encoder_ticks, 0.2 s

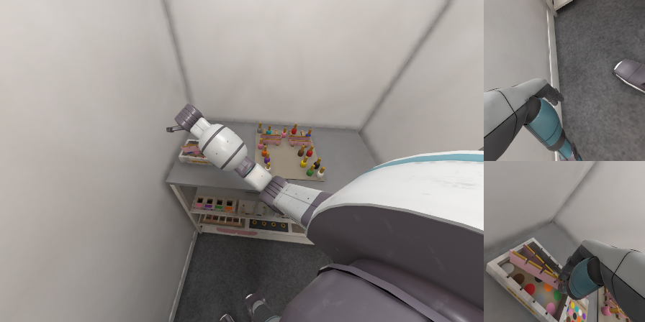R joints 41 15 -23 96 -8 -102 41, 740 -215 969, -9 -13 -99, 87 -50 -1, 0, tips 21 48 153, 30 68 155, 6 68 155. L joints -10 11 -4 49 1 -23 -5, 78 366 272, -48 25 -84, -85 9 51, 119, tips 22 14 152, 30 -130 154, 6 -130 154. Torso joints 563. Base. Head -32 49. Camera 102 -41 1541, 56 -35 -75, -52 -85 0
2514,2214,1783,3141,1962,883,2520,0,21,48,153,30,68,155,6,68,155,1931,2174,2006,2608,2055,1784,1987,119,22,14,152,30,-130,154,6,-130,154,563,0,0,2048,1689,2601

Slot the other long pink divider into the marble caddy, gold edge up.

2475,2221,1810,3175,1977,945,2544,0,22,56,150,29,62,153,6,66,154,1930,2174,2007,2609,2054,1784,1987,119,22,14,152,30,-130,154,6,-130,154,563,0,0,2048,1690,2601
